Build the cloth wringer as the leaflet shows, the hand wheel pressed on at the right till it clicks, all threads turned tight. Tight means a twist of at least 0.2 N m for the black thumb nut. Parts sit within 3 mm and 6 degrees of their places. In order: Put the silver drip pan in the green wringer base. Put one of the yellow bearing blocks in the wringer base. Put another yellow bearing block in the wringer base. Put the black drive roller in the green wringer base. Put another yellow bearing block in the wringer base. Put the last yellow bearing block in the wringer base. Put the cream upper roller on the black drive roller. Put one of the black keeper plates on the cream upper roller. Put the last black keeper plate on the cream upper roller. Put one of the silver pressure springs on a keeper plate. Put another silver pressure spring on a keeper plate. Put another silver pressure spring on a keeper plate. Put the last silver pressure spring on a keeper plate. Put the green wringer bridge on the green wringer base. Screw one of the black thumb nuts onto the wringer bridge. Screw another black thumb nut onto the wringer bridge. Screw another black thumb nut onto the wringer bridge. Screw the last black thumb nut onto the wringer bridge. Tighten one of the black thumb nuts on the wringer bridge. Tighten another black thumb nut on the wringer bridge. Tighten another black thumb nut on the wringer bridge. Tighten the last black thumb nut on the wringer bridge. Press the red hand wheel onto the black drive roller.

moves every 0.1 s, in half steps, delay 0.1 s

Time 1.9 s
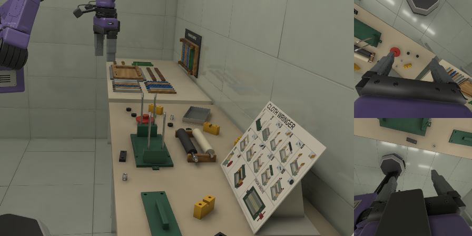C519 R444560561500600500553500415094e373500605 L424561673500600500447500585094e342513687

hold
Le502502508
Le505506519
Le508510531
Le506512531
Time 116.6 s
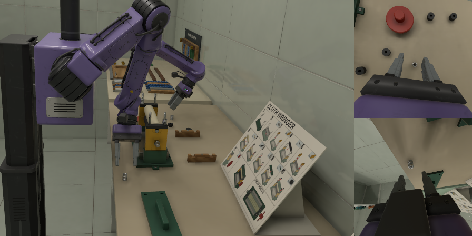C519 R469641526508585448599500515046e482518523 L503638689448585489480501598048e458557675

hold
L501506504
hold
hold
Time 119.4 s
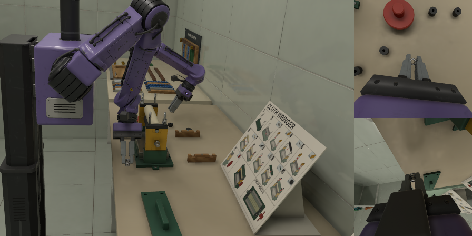C519 R471637528511586450598499520015e482517521 L503639686449586490481500598015e458558675

R524364545498476500500e445440421 L469406396
R525364549498474500500e445450430 L468406393
R528370553498472500500e450460441 L466406393
R535386563498468500500e462476466 L466406391
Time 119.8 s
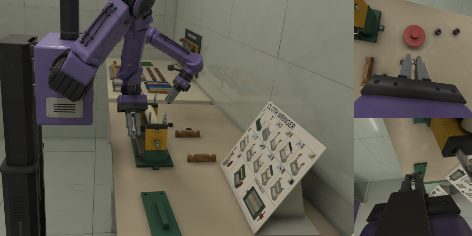C519 R475614536517586451594499533015e473506507 L498624669450586490481500598015e450544678

R540408576498462500500e482488492 L466406391
R545436588498458500500e503502518 L468408391
R546460589500456500500 L468414391
R540480576500462500500 L467426387
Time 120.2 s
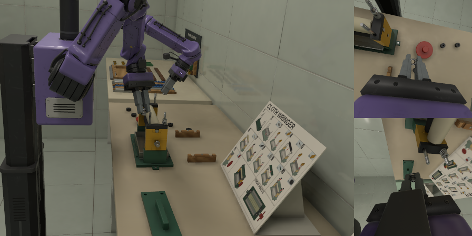C519 R481600548527585456585500552015e468504504 L493608651450586490481500598015e445533676

R528490555500472500500 L465440381
R516496531501482498500 L466458383e500464469
R508500515 L468474393e506474474
R503502505 L474486416
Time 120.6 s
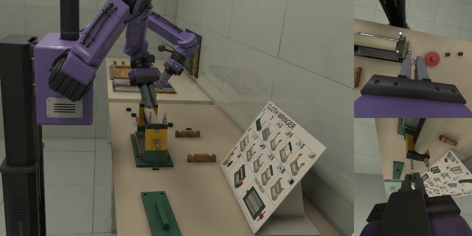C519 R486598557534585460576500565015e471505508 L487599632449586490481500598015e443524671

L483494442
L492500467
hold
hold
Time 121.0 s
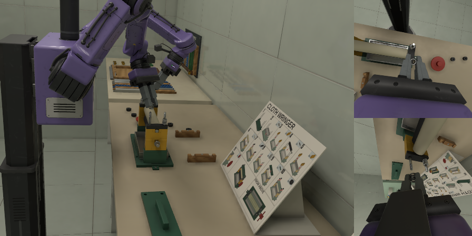C519 R486598558535585461575499566015e471505509 L484598623449585490481500598015e444522668

hold
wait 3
R498506500 L500506500
R496512501 L502512500
R496518501498500500500 L502518500
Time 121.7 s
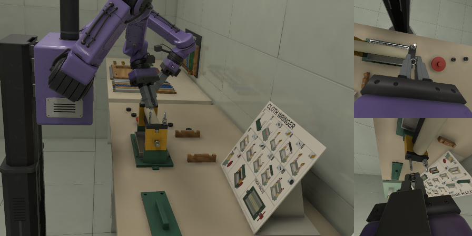C519 R486598558535585461575499566015e471506509 L484598622449585490481500598015e444522668

R498520500 L502520500
R498518500 L500518500
R500514500 L500514500
hold
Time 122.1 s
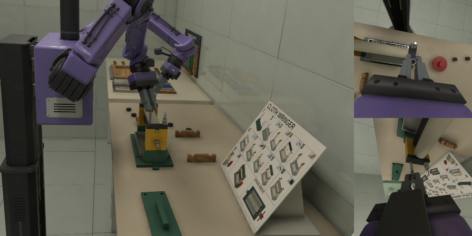C519 R486601558534585460575500566015e472506511 L484601622449585490481500598015e446523667

hold
hold
L500500500
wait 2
R498506500 L500506500
R498512500 L500510500
R498518500 L500518500
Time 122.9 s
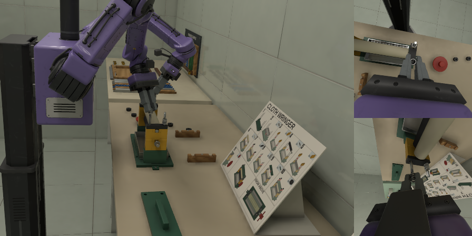C519 R486602558534585460575500566015e472507511 L485602622449585490481500598015e446523668

R500520502 L500520500
R500518500 L500520500
R500516500 L500516500
Le501508506
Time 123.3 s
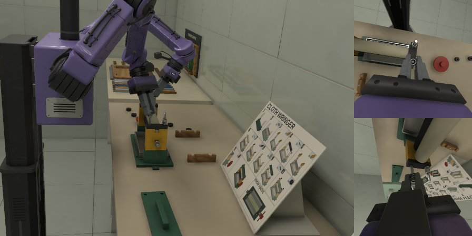C519 R486605558534585460575500566015e473508513 L485605622449585490481500598015e447524668

hold
hold
hold
R500506500 L500506500
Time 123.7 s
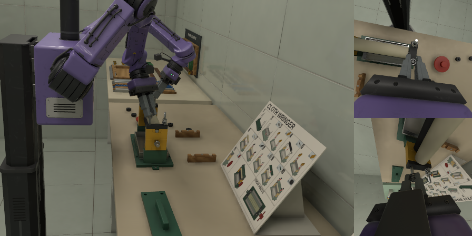C519 R486607558534585460575500566015e474508514 L485606622449585490481500598015e447525668

R500514500e511510503 L500514500
R500524500 L500524500
R500530500 L500530500
R500528500 L500528500
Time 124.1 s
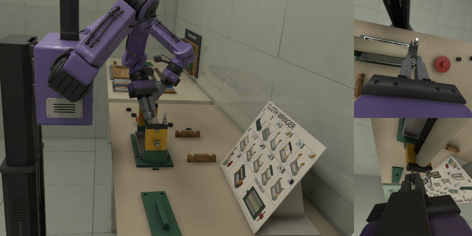C519 R486609558534585460575500566015e475509515 L485609622449585490481500598015e448526668

R498522500 L500522500
hold
hold
R500502500 L500502500
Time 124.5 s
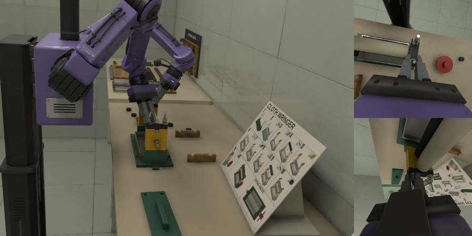C519 R486613558535585460575500566015e476511517 L485613622449585490481500598015e450528668

hold
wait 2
R500502500500500500515 L500500500502500500515
hold
hold
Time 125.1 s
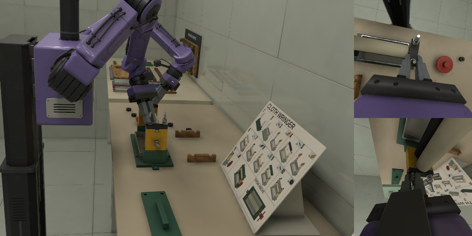C519 R486613558535585460575500566023e476511517 L485613622449585490481500598030e450528668

hold
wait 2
R494484508 L509484502
R488468518 L520466505500500498503
R489450536 L536440520500500494500e487482497
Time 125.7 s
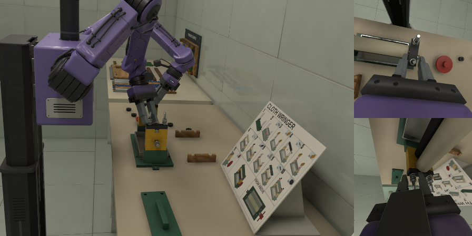C519 R485613558535585460575500566030e476511517 L485612622449585490481500598030e450527668

R495442553 L547424538502500485506e476478502
R513452567 L554416565505500472500e453476518
R531470573 L555418587508500461507e434480533
R536488561 L554422606510500452500e419490546
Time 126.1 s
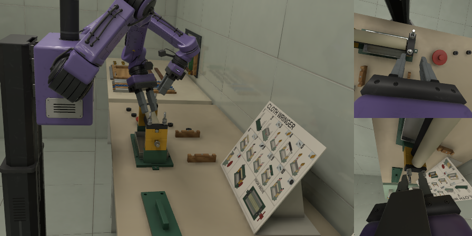C519 R485604566535585460575500566030e472509519 L492601628456589491481500598039e446524668

R530496546 L554426612511500448500e416500550
R517500525 L548432605512500449500e421510547
R507500511 L542438592511500454500
R502500501 L532452570508500465500
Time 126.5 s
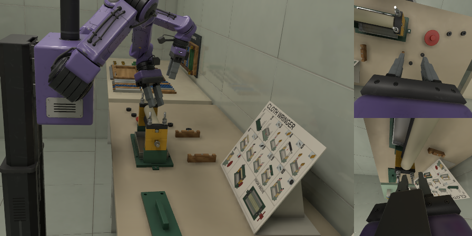C519 R490602575534585460575501566030e473511525 L501588646483598496480500598046e432523676

L523466548506500476500
L513482528
hold
L503498503501500498500
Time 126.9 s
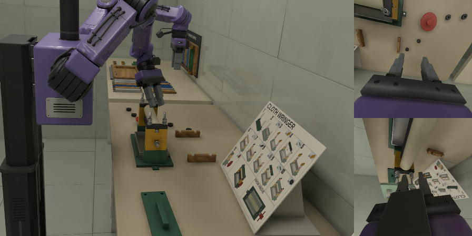C519 R490602575535585460575500566030e473512525 L505582655499600499480500598046e426525680

hold
hold
hold
B496500500
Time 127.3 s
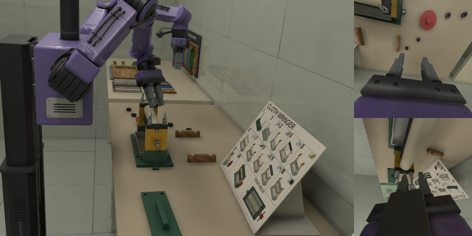C519 R490602575535585460575500566030e473512525 L506581656501600500480500598046e425525680

B483500500
B467500500
B457500500
B455500500
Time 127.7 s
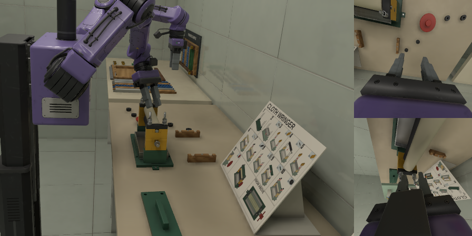C519 R485603574534585460575501566030e467512524 L501582655500600500480500598046e418525679

B462500500
L506504500 B477500500
hold
hold
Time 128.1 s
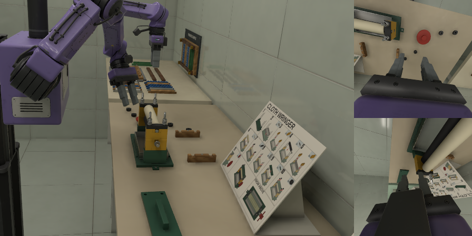C519 R466602570535585461575499566030e451511521 L481580651501600500480500598046e403525676

hold
hold
hold
hold
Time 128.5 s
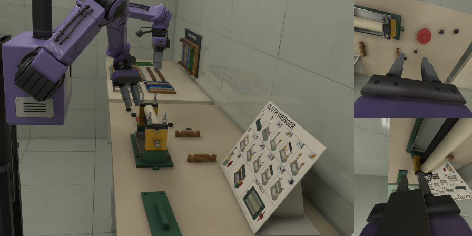C519 R469603571534585460575500566030e451512521 L484582652500600500480500598046e403525676

hold
hold
hold
hold
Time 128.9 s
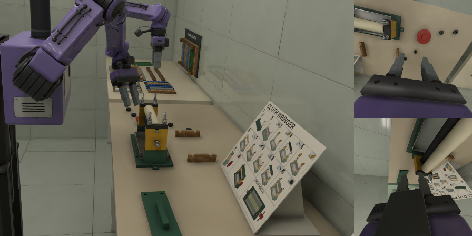C519 R468603571535585460575500566030e451512521 L484582652500600500480500598046e403525676

hold
R504496484502502501500 L503514503
R512492466505504503500 L512532507500500500504
R524486434510510506500 L522564513
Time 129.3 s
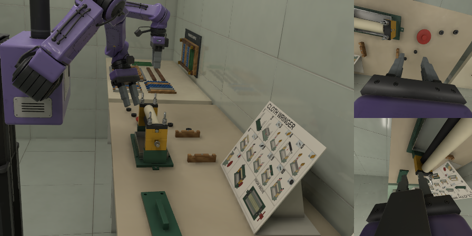C519 R468602570534585460575500566030e452511520 L484582652501600500480500598046e403525676

R532482407512512507500e518486384 L531588517500500500503
R538484389517516508500e518494361 L534608520
R538494383517516508503e516504351 L537616522500500500503
R538508381517516508500e512518354 L539620523
